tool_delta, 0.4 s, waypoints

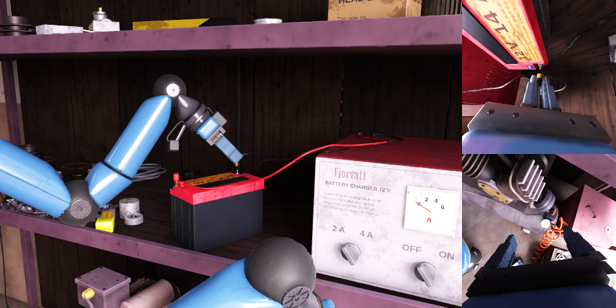R 117 410 495, 29 87 39, 95 -31 0, 94. L 9 214 998, 67 72 18, -25 0 97, 11. Camera 1216, 0 21 98, 100 0 0

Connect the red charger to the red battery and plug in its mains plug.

R500500500 L501500501500500500490
